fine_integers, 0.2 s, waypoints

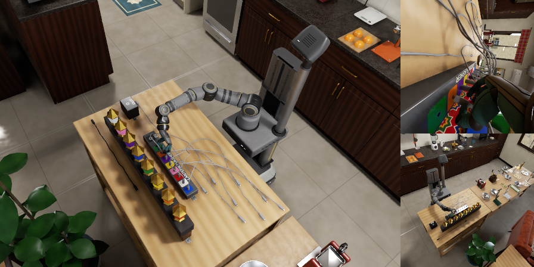R 650 -38 65, 71 20 -67, -22 97 5, 12, tips 14 22 91, 14 56 92, 6 37 62. Base. Camera 1064 779 1444, -38 -46 -80, -82 58 5
65036,-3822,6486,-2356,23044,1750,1192,1397,2218,9053,1426,5646,9173,553,3694,6196,0,0,0

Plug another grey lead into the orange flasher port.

65225,-3809,6408,-2891,22899,1892,1211,1376,2147,9068,1408,5684,9175,554,3705,6204,-6,-1,0
